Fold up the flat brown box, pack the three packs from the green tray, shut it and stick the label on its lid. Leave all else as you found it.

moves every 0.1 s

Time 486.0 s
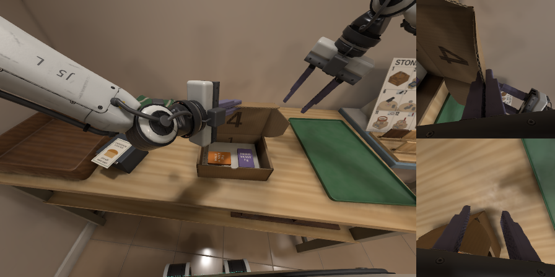C545 R572562350482596519576526441054e619515273 L522552339565529570504407535002e424481280 E497546

Re498504501 Le498502494
Re498507501 Le497504491
Re497509501 L501499500e496506490
Re496510502 Le496507488
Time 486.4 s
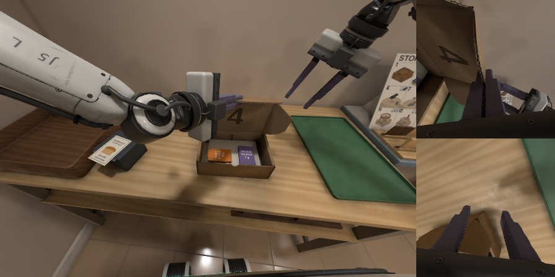C545 R572557350482596519576526441054e618513273 L522547338565530570504407536002e423477277 E497546

Re496510502 Le497507488
Re496510502 Le497507489
R500500500e497508501 L500500500e497507492
R500501500e498506501 Le498506495
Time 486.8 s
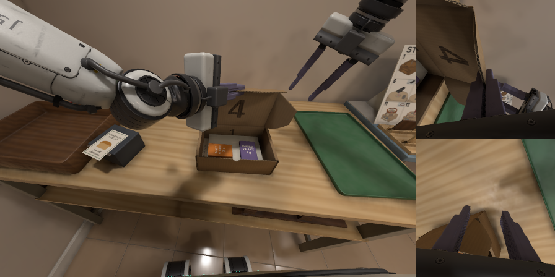C545 R572550350482596519576526441054e616510274 L522540338565529570504407536002e422473272 E497546

hold
hold
hold
hold
L501500500500500500540
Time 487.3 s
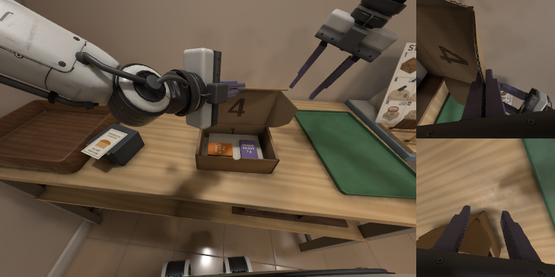C545 R572549350482596519576526441054e616510274 L522539339565529570504407536002e422473271 E497546

R500501500500500501500 L501500501500500500540
L501501500500501500540
L500500499500501500540
L494498493500500500540
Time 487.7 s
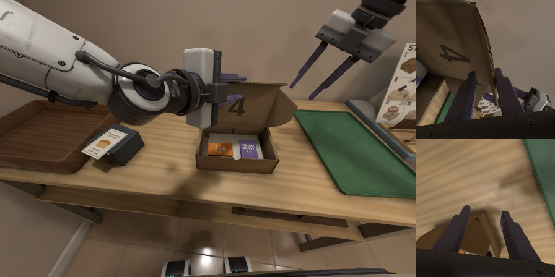C545 R572549350481596519576527441054e616510274 L521539338566530569504407536041e422473271 E497546

R500500500 L487494486500500500523
L480491479e477495481
L474490475500500501500e466499477
L468491480498502506500e459499467
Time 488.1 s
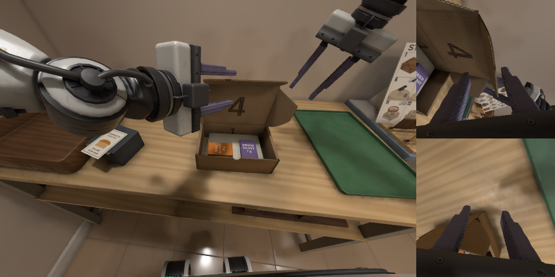C545 R572549350481596519576527441054e616510274 L511535329565531569506407536054e411471264 E497546

L465493487495505511500e465495457
L471495493494506510500e482490460
L481496498495505508500e500487469
L484500502496503508500e509487474
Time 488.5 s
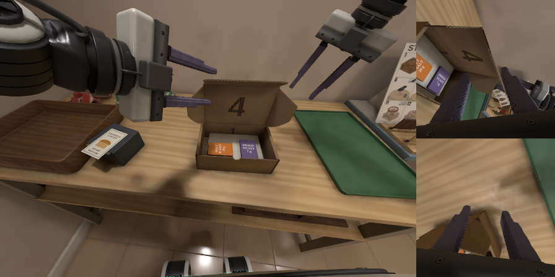C545 R572549350481596519576527441054e616510274 L500533327565545561522412542054e402468248 E497546

L485500502496503508500e512488478
L490498501
L497498500500501501500
hold
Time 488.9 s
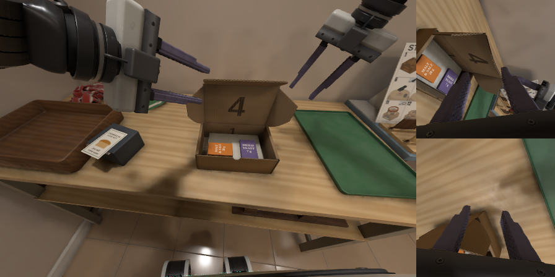C545 R572549350481596519576527441054e616510274 L496533327564550558528414543054e405465242 E497546

hold
hold
L501500500
L502499500500501500500
L505497499500502499500
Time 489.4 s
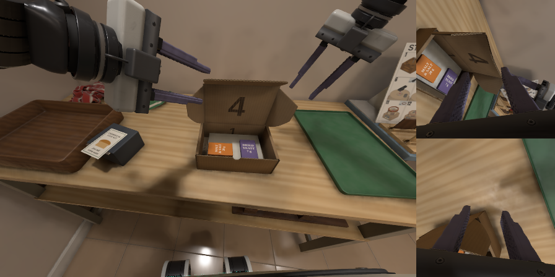C545 R572549350481596519576527441054e616510274 L497533327564550558528414543054e405465242 E497546

L509494497500505498500
L513491495500507497500
L515490494500509497500e494505508
L516490492499511498500e492507511
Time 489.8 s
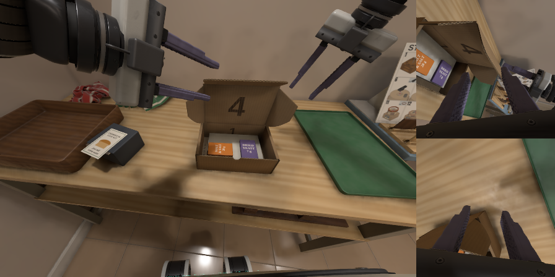C545 R572549350481596519576527441054e616510274 L502529325572548551529413540054e403466244 E497546

L515490492499512498500e490509512
L512491491498512499500e489511513
L507494492498512501500e488512514
L500497496498511503500e487513514
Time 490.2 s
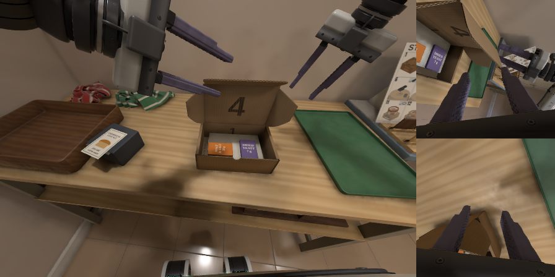C545 R572549350481596519576527441054e616510274 L507525321580548536536414537054e399471250 E497546

L494500500498508505500e487515514
L487503505498505507500e487515513
L481506511499503508500e488515512
L475509516499500509500e489515511
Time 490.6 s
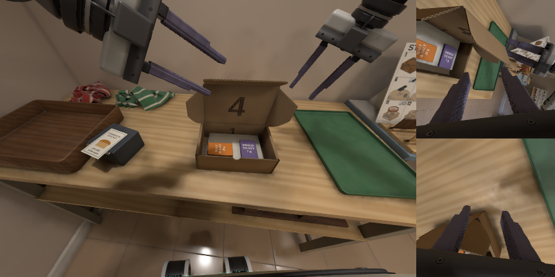C545 R572549350481596519576527441054e616510274 L502526323577557528547419535054e394477256 E497546

L470510521499496510500e490514510
L467509525499493510500e491513509
L466509526500492510500e492512508
L466508525500491509500e493511506
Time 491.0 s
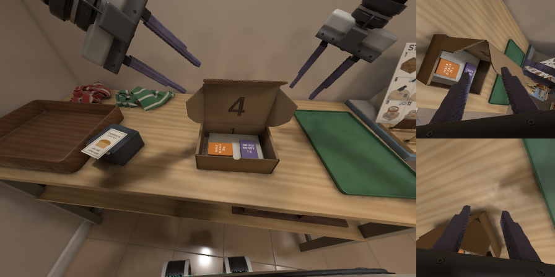C545 R572549350481596519576527441054e616510274 L488531334565568533555427541054e389483260 E497546

L469506522500491507500e494509504
L474504518500492506500e496507503
L480503514501494505500e497505502
L488502509501496503500e498503501
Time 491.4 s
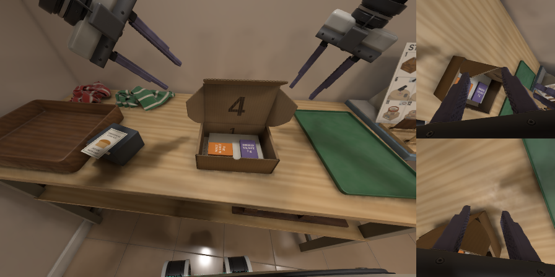C545 R572549350481596519576527441054e616510274 L476533342555573540557432547054e387487261 E497546

L494500504
hold
hold
hold
R500501500 L501501500
